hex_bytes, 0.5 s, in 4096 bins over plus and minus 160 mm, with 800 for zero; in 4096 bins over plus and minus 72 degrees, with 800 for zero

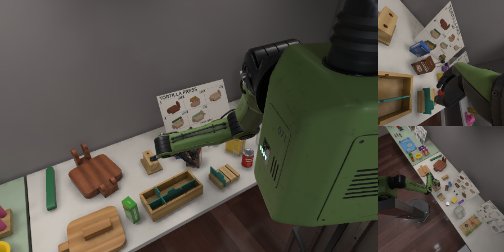R -4 748 776, 52 86 -2, 13 -6 99, 18, tips 15 30 124, 23 63 125, 6 63 125, -10 40 66. Base. Camera 1668, -2 59 81, 100 3 0

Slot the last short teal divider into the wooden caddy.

7FC7FE80180480080DCEF800800800800800800800800800800800800C92757619
